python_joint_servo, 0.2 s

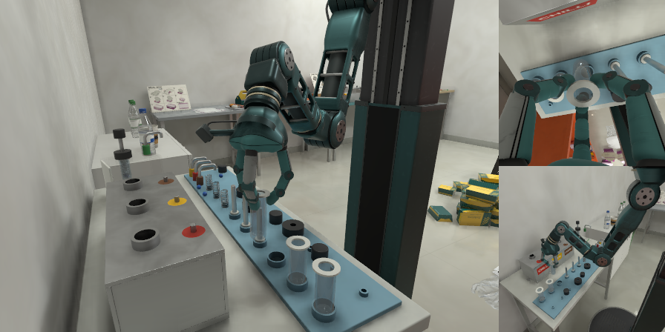R joints -24 16 118 13 -93 164, 452 191 161, 5 1 -100, -70 -71 -4, 24, tips 0 -19 152, 18 11 152, -18 10 152. Torso joints 698. Base. Camera 661 612 376, -40 -86 -31, -90 43 -4
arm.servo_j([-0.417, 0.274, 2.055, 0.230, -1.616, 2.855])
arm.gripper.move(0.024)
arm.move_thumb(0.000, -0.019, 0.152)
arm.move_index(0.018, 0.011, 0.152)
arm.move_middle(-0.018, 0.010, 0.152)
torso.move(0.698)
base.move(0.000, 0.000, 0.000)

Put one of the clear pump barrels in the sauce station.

arm.servo_j([-0.387, 0.398, 2.001, 0.222, -1.650, 2.860])
arm.gripper.move(0.009)
arm.move_thumb(0.000, -0.012, 0.149)
arm.move_index(0.007, 0.006, 0.148)
arm.move_middle(-0.008, 0.006, 0.148)
